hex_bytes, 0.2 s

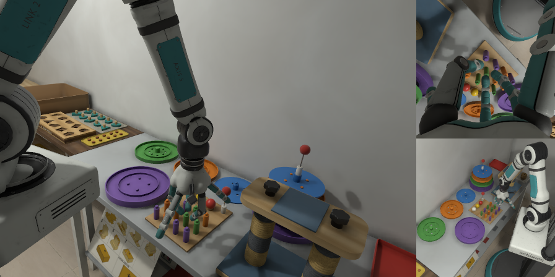R -10 467 546, 0 100 0, -65 0 76, 23, tips 0 -20 146, 113 -37 129, 11 16 146, -11 16 146, -113 -37 129. Base. Camera 583, 4 40 91, 100 -9 0

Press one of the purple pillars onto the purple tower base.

8027FB862802813817DA0800800800800800800800800800800800800800800800800800800
